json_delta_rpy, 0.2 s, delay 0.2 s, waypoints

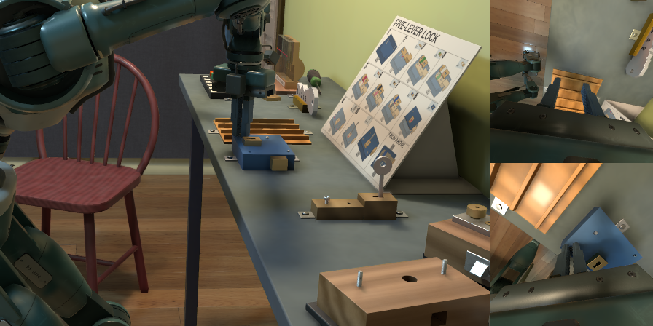R 410 72 43, 0 0 -100, 82 -57 0, 8. L 443 326 148, 0 1 -100, 100 0 0, 41. Base. Camera 153 -1429 438, 17 94 -29, 99 -16 5

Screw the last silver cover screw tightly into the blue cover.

{"right": {"position": {"x": 0.7, "y": 0.7, "z": 0.1}, "rotation": {"roll": 0.2, "pitch": -0.4, "yaw": -29.0}, "grip": 0.00}, "left": {"position": {"x": 0.1, "y": 0.1, "z": 0.3}, "rotation": {"roll": -0.2, "pitch": 0.0, "yaw": -0.1}}, "base": {"forward": -0.6, "left": 0.3, "turn_left": 0.0}}
